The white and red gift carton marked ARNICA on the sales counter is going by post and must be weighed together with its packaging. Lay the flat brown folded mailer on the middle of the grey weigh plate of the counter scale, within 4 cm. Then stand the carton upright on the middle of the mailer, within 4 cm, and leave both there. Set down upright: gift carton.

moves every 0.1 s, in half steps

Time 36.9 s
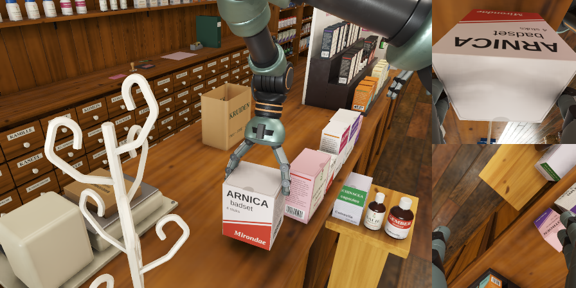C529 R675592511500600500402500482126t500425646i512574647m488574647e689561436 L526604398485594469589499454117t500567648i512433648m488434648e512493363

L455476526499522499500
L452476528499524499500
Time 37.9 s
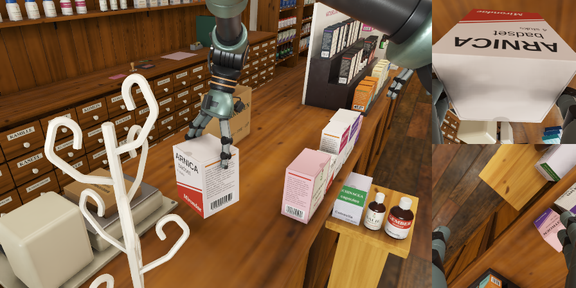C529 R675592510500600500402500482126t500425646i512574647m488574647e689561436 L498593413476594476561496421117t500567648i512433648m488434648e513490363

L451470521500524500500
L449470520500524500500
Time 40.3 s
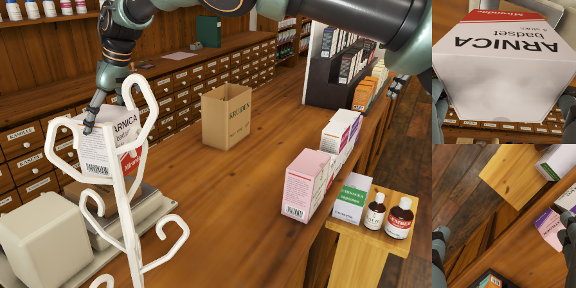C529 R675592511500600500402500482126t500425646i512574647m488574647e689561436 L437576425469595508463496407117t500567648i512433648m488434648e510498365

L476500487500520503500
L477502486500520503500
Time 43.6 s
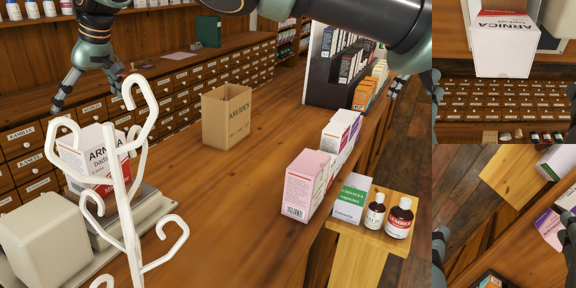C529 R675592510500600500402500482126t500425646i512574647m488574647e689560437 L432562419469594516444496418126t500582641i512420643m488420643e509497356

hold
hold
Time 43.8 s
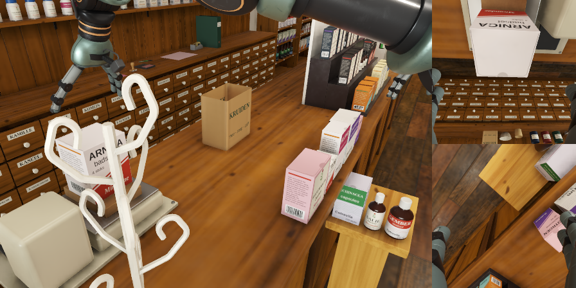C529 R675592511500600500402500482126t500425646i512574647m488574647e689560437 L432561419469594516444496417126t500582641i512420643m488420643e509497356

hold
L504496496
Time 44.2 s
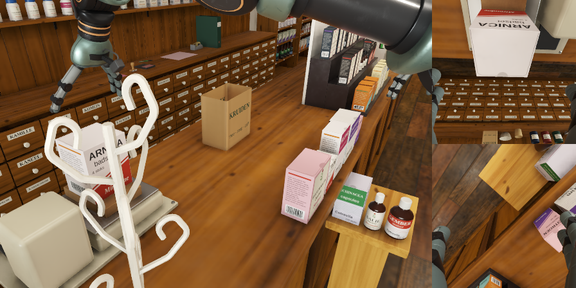C529 R675592510500600500402500482126t500425646i512574647m488574647e689561437 L432561419469594516444496417126t500582641i512420643m488420643e509497356

hold
hold
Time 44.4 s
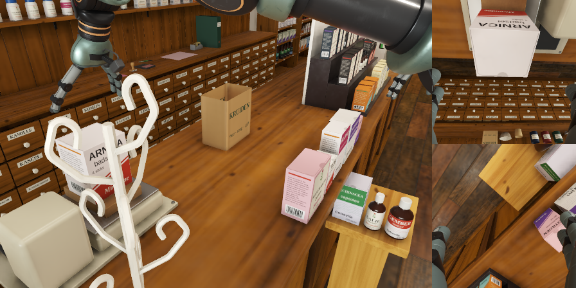C529 R675592510500600500402500482126t500425646i512574647m488574647e689561437 L432561419469594516444496417126t500582641i512420643m488420643e509497356

hold
hold
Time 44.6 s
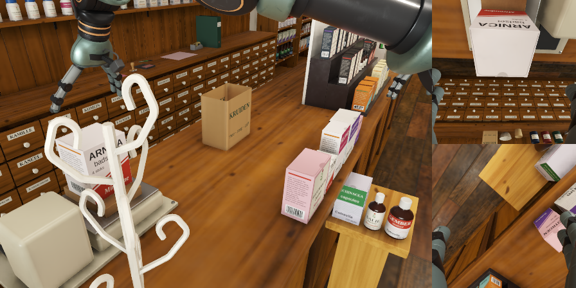C529 R675592510500600500402500482126t500425646i512574647m488574647e689561437 L432561419469594516444496417126t500582641i512420643m488420643e509497356

done
